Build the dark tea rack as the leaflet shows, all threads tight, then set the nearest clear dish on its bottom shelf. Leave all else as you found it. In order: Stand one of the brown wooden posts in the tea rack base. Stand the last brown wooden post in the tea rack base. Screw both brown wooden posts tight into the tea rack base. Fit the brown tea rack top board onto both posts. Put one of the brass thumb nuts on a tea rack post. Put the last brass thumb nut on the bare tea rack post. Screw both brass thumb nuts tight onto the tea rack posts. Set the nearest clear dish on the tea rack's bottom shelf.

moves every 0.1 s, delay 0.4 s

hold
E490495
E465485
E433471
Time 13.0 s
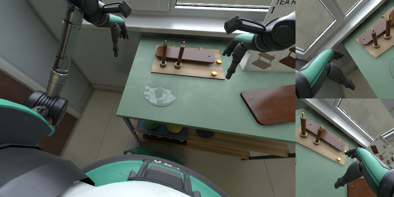C560 R570576329501600500526500597096t515488623i521606624m504606625r487607622l472604602e607568244 L470576359500600499474499403096t515512623i521394624m504394625r487393622l472396602e417579288 E515553

E410461
E406459
E426467
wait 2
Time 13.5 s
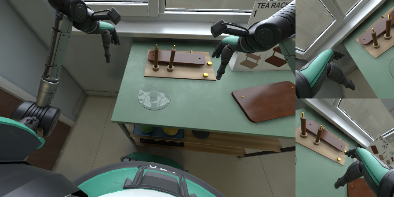C558 R560577335501600500516500599096t515488623i521606624m504606625r487607622l472604602e605569254 L457576355500600499484499401096t515512623i521394624m504394625r487393622l472396602e412580279 E509550

hold
hold
hold
hold
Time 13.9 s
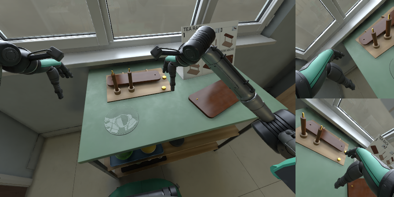C549 R522580346501600500483500599096t515488623i521606624m504606625r487607622l472604602e591572285 L419579332500600499517499401096t515512623i521394624m504394625r487393622l472396602e401583245 E490542

hold
Le492494497
L500499500e478482493
L500499500e468471489
Le466466488
Le469464489
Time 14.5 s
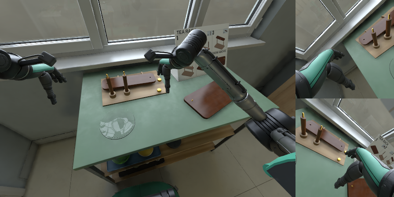C548 R520580347501600500481500598096t515488623i521606624m504606625r487607622l472604602e590572287 L416579330500600499519499402096t515512623i521394624m504394625r487393622l472396602e400583243 E489541

Le473463490
Le477463491
Le481464492
Le485466494
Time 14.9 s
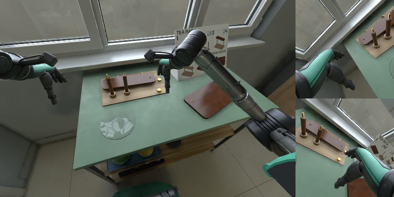C548 R520580347501600500481500598096t515488623i521606624m504606625r487607622l472604602e590572287 L416580330500600499519499402096t515512623i521394624m504394625r487393622l472396602e390573239 E489541

L501499500e488468495
Le490471495
Le492473496
Le494475497
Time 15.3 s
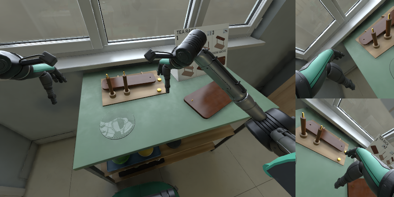C548 R520580347501600500481500598096t515488623i521606624m504606625r487607622l472604602e590572287 L416580330500600499520499402096t515512623i521394624m504394625r487393622l472396602e380558236 E489541

Le495477497
Le496478497
Le498480499
Le498481498
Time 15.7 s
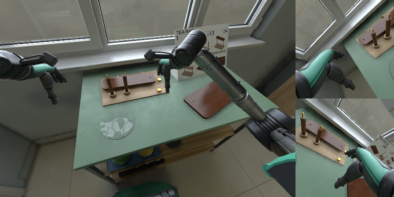C548 R520580347501600500481500598096t515488623i521606624m504606625r487607622l472604602e590572287 L416580330500600499520499402096t515512623i521394624m504394625r487393622l472396602e376546235 E489541

Le499481499
Le499482499
Le500484500
hold
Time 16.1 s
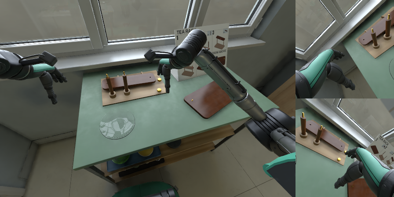C548 R520580347501600500481500598096t515488623i521606624m504606625r487607622l472604602e590572287 L416579330500600499520499402096t515512623i521394624m504394625r487393622l472396602e375537234 E489541

R500498500
hold
hold
hold
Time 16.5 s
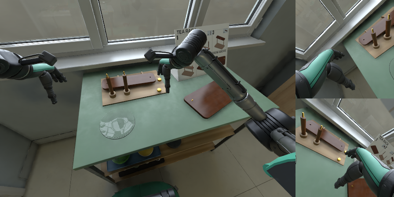C548 R520580347501600500481500598096t515488623i521606624m504606625r487607622l472604602e590572287 L416579329500600499520499402096t515512623i521394624m504394625r487393622l472396602e374530233 E489541

hold
Li501500500r500505501
Lm501500500r500528499l501515506
Li502500500m502500500r501560478l505546502
Lr502559452l507563478
Lr504535447l506547454
Lr502508466l503519459
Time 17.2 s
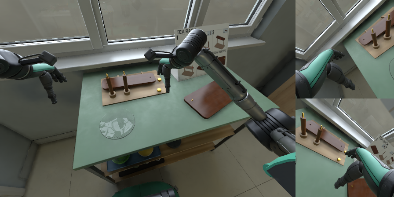C548 R520580347501600500481500598096t515488623i521606624m504606625r487607622l472604602e590572287 L416579329500600499520499402096t515512623i521394624m504394625r487394622l472396602e374529233 E489541

Ll501501477
Ll501500495
Re504494501 Lr500500499l501500498
Re513482504 Ll500500498
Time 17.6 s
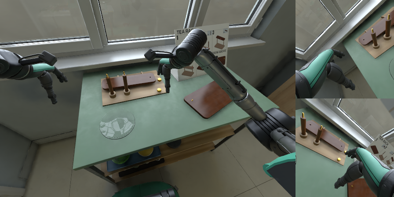C548 R520580347501600500481500598096t515488623i521606624m504606625r487607622l472604602e590572287 L416579329500600499520499402096t515512623i523394624m506394625r490460579l478460583e374529233 E489541

R500499500e520470506 Ll500500498
R500499500e521465506 Ll500500499
Re518465505
Re515466504
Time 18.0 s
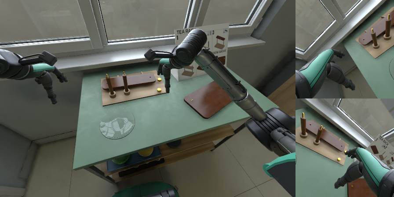C548 R520580347501600500481500598096t515488623i521606624m504606625r487607622l472604602e590571287 L416579330500600499520499402096t515512623i523394624m506394625r490460566l479462562e374529233 E489541

Re513467503
Re511468502
R500499500e508470502
R500499500501500500500e506471502
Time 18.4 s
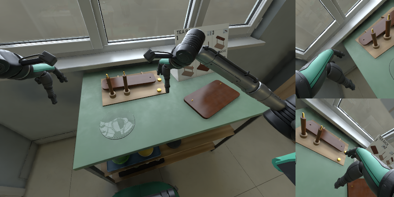C548 R519580347501600500481500598096t515488623i521606624m504606625r487607622l472604602e598559290 L416579330500600499520499402096t515512623i523394624m506394625r490460566l479461560e374529233 E489541

R500499500e506470501
Re503472501
Re502473500
R500499500e501474500
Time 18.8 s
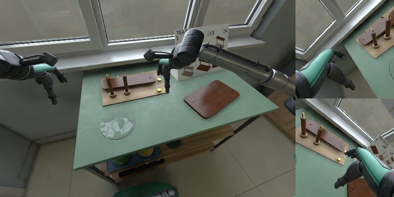C548 R520580347501600500481500598096t515488623i521606624m504606625r487607622l472604602e602546291 L416580330500600499520499402096t515512623i523394624m506394625r490460566l479461560e374529234 E489541

Re499475500
hold
hold
hold
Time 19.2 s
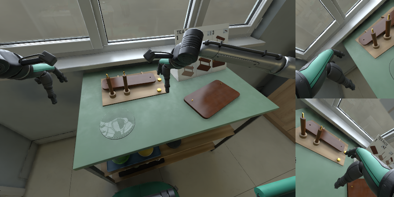C548 R520580347501600501481500598096t515488623i521606624m504606625r487607622l472604602e604534291 L416579330500600499520499402096t515512623i523394624m506394625r490460566l479461560e374529233 E489541

hold
hold
Rr500499500
Ri501500500m501500500r500480501l501492504
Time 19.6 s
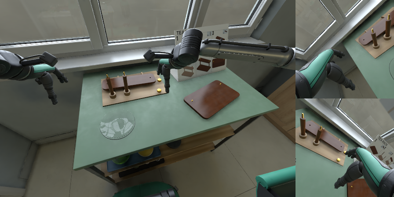C548 R519580347500600500481500598096t515488623i521606624m504606625r487607622l472604602e604528291 L416580330500600499520499402096t515512623i523394624m506394625r490460566l479461560e374529234 E489541

Ri502500500m502500500r501448487l503463506
Rr502437457l507439486
Ri502500500r502458447l506446460
Rr502485460l505473455
Rr501499487l501496473
Rr500500498l500500491
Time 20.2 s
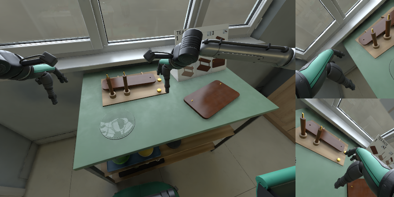C548 R519580347500600500481500598096t515488623i522605624m505606625r488583622l473592608e604528291 L416580330500600499520499402096t515512623i523394624m506394625r490460566l479461560e374529234 E489541

Rt500502501i500494501m500497500r500500497l500500495 L500499500500501500500t500497501i501506501m500503500
R495499502500499500500t500508501i500489501m500492500 L499499504500502500500t500492501i501511501m500508500
R487498505500497500500t500511501i500486501m500488500 L496498510500503500500t500488501i500514501m500512500
R473497509500495500500t500512501i500488500m500488500 L493497519500506500500t500488500i500512500m500512500
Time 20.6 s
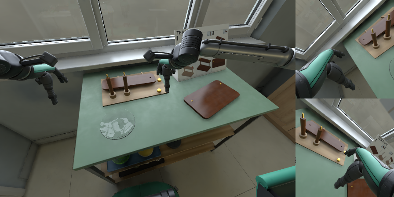C548 R519580347500600500481500598096t515488623i524605624m506606625r490540569l479539565e604528291 L416580330500600499520499402096t515512623i523394624m506394625r490460566l479461560e374529234 E489541

R462497514500494500500t500512500i500489500m500488500 L490495529501509500500t500489500i500511500m500512500
R453496517500493500500t500512500i500489500m500488500 L487493537501512500500t500488500i500511500m500512500e507495521
R449495519500493500500t500512500i500490500m501488500 L486492542501513500500t500486500i500510500m500512500
R447494519500492500500t500510500i500495500m501490500e455495522 L486491540501513500500t500495500i500505500m500506500
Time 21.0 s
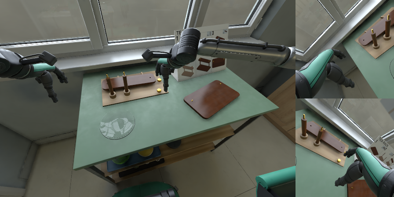C548 R517580348500600500479500598086t515495624i524594626m506599625r490540566l479539560e602528293 L415579332500600499517499402086t515504624i524405626m506401625r490460566l479461560e375529235 E489541

R446495519500491501500t500504500i500497500m500495500e453496519 L488493534501511500500t500496500i500503500m500505500
R447494519501492501500t500503500m500497500e453497515 L491495524501508500500t500502500i500501500m501500500
R447495518501492501500i500497500 L495497515501505500500t500492499i500505499m500504499r500500499l500499499
R450495517501492500500t500509499i499495499m500495499r500501498l500501498 L498498507t500499500i500501500m500502500r499500500
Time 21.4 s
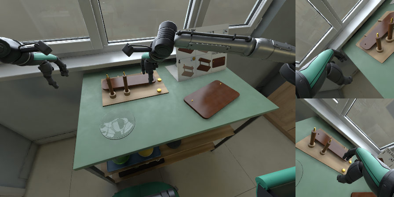C548 R503579353501600500471500596061t515508624i524582626m506585625r490540566l479539560e587528302 L412578343500600499504499400061t515492624i524418626m506415625r490460566l479461560e377528243 E489541

R456496515501493500500t500501500i500499500m500499500r500501500l500501500 Lt500495500i500502500m500503500r499500500
R468496512501495501500i500502500m500501500 Lt500501500i500498500m500501500r500500501
R480497508501497501500r500500501 Li500499500
R491498504 Lt500501500
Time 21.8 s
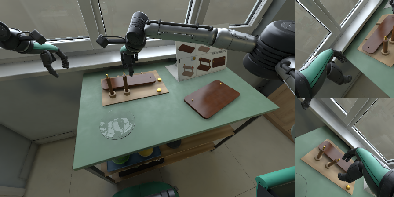C548 R478576362501600499459501591047t515515625i524577626m506578625r490540566l479539560e567526309 L407575356500600500490500401050t515486624i524423625m506420625r490460566l479461560e381528250 E489541

hold
hold
hold
B500496502
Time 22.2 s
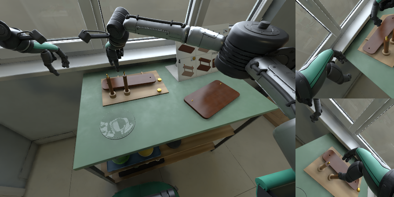C548 R465575367501600499453501588044t515517624i524576625m506577625r490541566l478540559e553527310 L407575357500600500489500401045t515483624i524424625m506423625r490460566l478461559e382528251 E489541

B499485509
B497470518
B496459524
B496454526
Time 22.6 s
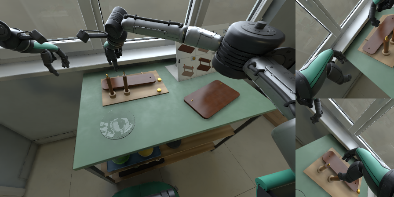C548 R463575368501600500452500588046t515516625i524577625m506577625r490541566l478540560e552527310 L407575357500600500489500401046t515484624i524423625m506423625r490460566l478461559e381528251 E489541

B497456525
B498466520
B499481512
hold
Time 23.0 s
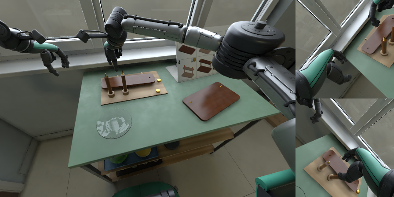C548 R464575368501600500452500588046t515516625i524577625m506578625r490541566l478540560e553527310 L407575357501600500489500401046t515484624i524423625m506423625r490460566l478461559e382528251 E489541

hold
hold
hold
hold
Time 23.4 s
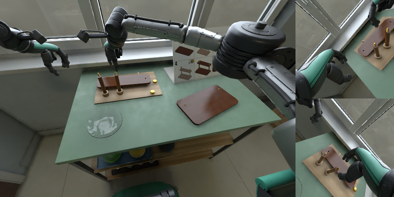C548 R463575368500600500452500588046t515516625i524577625m506578625r490541566l478540560e551527310 L407574357500600500489500401046t515484624i524423625m506423625r490460566l478461559e380528251 E489541

hold
hold
hold
hold
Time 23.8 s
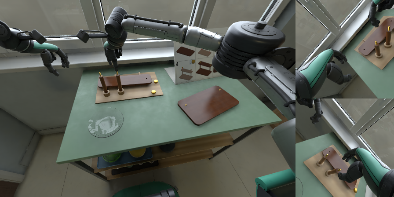C548 R463575368501600500452500588046t515516625i524577625m506578625r490541566l478540560e552527311 L407575357500600500489500401046t515484624i524423625m506423625r490460566l478461559e382528251 E489541

hold
R503503498t500505500i500496500m500496500
R504508496t500506500i500495500m500495500
R504516496t500506500i500495500m500495500
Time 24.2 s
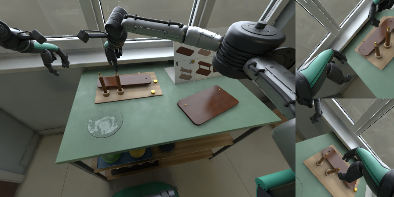C548 R463575368501600500452500588046t515516625i524577625m506578625r490541566l478540560e552527310 L407575357500600500489500401046t515484624i524423625m506423625r490460566l478461559e382528251 E489541

R502523498t500505500i500495500m500495500
R501527500t500504500i500495500m500495500
R500527500t500504500i500495500m500495500
R500521500t500505500i500495500m500495500
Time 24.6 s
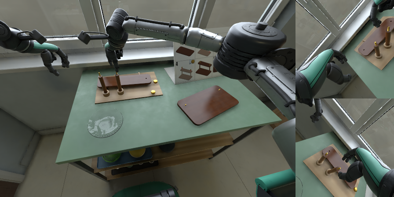C548 R464577367500600500452500588040t515520625i524574625m506574625r490541566l478540560e553528310 L407575357500600500489500401046t515484624i524423625m506423625r490460566l478461559e381528251 E489541

R500515499t500505500i500495500m500495500
Rt500505500i500495500m500495500
R500502500t500505500i500495500m500495500
Rt500505500i500495500m500495500
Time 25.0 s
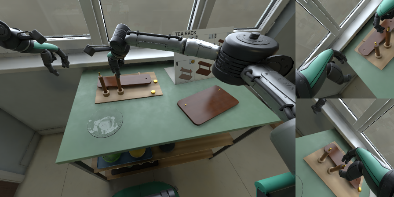C548 R465587367501600500452500588028t515525625i524568625m506568625r490541566l478540560e554533310 L407575357500600500489500401046t515484624i524423625m506423625r490460566l478461559e381528251 E489541

Rt500505500i500494500m500495500
Rt499500500i500494500m500500499
Rt500505498i500498499m500498499
Rt500511496i499497498m500496498r500500498l501500498
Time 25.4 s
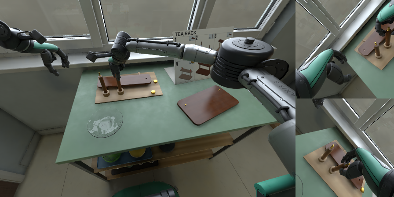C548 R465591367501600500452500588016t515531625i524562626m506562625r490541566l478540560e554535310 L407575357500600500489500401046t515484624i524423625m506423625r490460566l478461559e381528251 E489541

Rt502513496m500495498r500500497
Rt501511497i499496498l501500497
R500498499i499495498m499494498r500500497
R500494499r500500497l500500498
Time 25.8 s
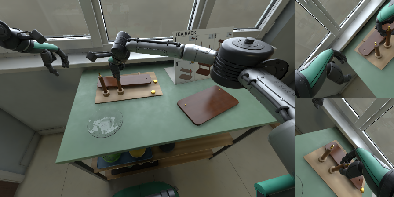C548 R465590367501600500452500588013t515531625i524558626m506561625r490541566l478540560e554535310 L407575357500600500489500401046t515484624i524423625m506423625r490460566l478461559e381528251 E489541

R501487499t501511497r500500497l500500498e502491500
R504475499r500500497l500500498e505486500
R510468497r500500497l500501498e511484500
R526475491t501512497l500501498e527488499
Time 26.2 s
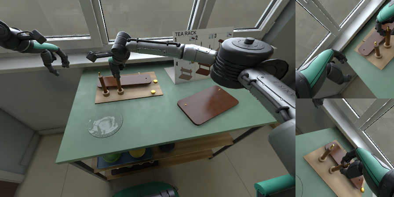C548 R465591367501600500452500588011t515533624i524559625m507560625r490540563l479540557e554535310 L407575357500600500489500401046t515484624i524423625m506423625r490460566l478461559e381528251 E489541

R541488486i499495498m500494497r500501498l500501498e543494496 L502500500
R551496484t501513496i499494498m500493497l500501498e551498492 L507499501
R552498483t501514495i499493498r499501498e553499487 L515499503
R552498483e550499484 L528499505
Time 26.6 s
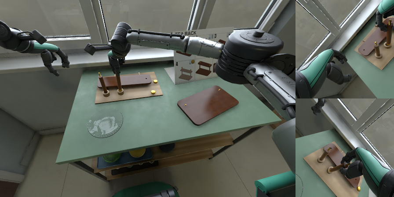C548 R466584366500600500452500588011t515533624i524559625m506560625r490540560l479540554e556530310 L407575357500600500489500401046t515484624i524423625m506423625r490460566l478461559e381528251 E489541

R551499483r499501499e549500480 L540499508
R547499484499500500500r500502499l500500499e544501479 L550500510
R542499486e537501479 L554499511
R530500490e526501484 L553501510
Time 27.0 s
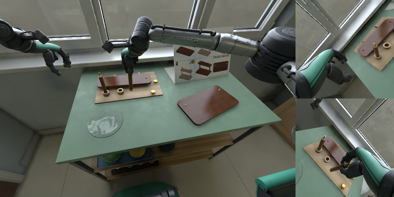C548 R484579360500600501452499588011t516534624i524559625m506560625r490541557l478541552e575529307 L410575357500600500489500401046t515484624i524423625m506423625r490460566l478461559e382528252 E489541

R518499495 L547499510
R508500497 L533500507
R503500499 L519499504
R501500499 L509500501
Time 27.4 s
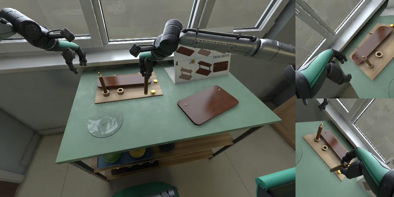C548 R503578353500600501452499588010t516534624i524558625m506560625r490543556l478542551e594529299 L428575361500600500489500401046t515484624i524423625m506423625r490460566l478461559e388526260 E489541

L505500500
hold
hold
hold
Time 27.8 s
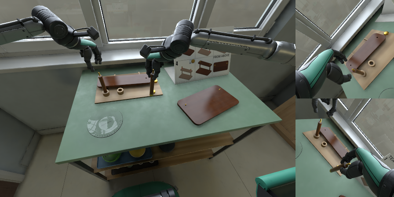C548 R508578351500600500452500588010t516534624i524558625m506560625r490543556l478542551e598529296 L442574364500600500489500401046t515484624i524423625m506423625r490460566l478461559e394526267 E489541

L500503497t500495500i500505500m500504500
L501508494
L501517494t500495500i500505500m500504500
L500524496t500496500i500505500m500504500e498506498
